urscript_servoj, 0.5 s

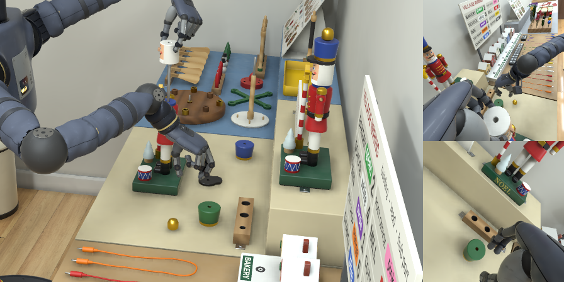R joints 79 49 -79 108 53 -75 59, 583 -191 142, 0 0 -100, 100 3 0, 37, tips 16 21 125, 24 73 126, 7 73 125, -10 40 66, -21 39 60. L joints 115 35 -87 86 127 -67 12, 504 24 399, -31 -26 -92, -63 78 -1, 30, tips 15 -14 124, 15 -74 126, 6 -45 63, -10 -43 56, -22 -42 51. Torso joints 649. Base. Camera 668 -1728 953, -2 90 -42, 100 5 5
servoj([1.3850, 0.8520, -1.3709, 1.8830, 0.9280, -1.3110, 1.0294]) # right
rq_move(156) # right
set_thumb([0.016, 0.021, 0.125]) # right
set_index([0.024, 0.073, 0.126]) # right
set_middle([0.007, 0.073, 0.125]) # right
set_ring([-0.010, 0.040, 0.066]) # right
set_little([-0.021, 0.039, 0.060]) # right
servoj([2.0048, 0.6023, -1.5224, 1.5079, 2.2209, -1.1770, 0.2021]) # left
rq_move(175) # left
set_thumb([0.015, -0.014, 0.124]) # left
set_index([0.015, -0.074, 0.126]) # left
set_middle([0.006, -0.045, 0.063]) # left
set_ring([-0.010, -0.043, 0.056]) # left
set_little([-0.022, -0.042, 0.051]) # left
set_torso([0.649])
set_base([0.000, 0.000, 0.0000])

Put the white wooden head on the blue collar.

servoj([1.3841, 0.8524, -1.3713, 1.8834, 0.9269, -1.3101, 1.0299]) # right
rq_move(154) # right
servoj([1.9448, 0.6421, -1.5680, 1.6014, 2.1761, -1.0806, 0.1956]) # left
rq_move(216) # left
set_thumb([0.015, -0.026, 0.123]) # left
set_index([0.016, -0.061, 0.123]) # left
set_ring([-0.011, -0.043, 0.056]) # left
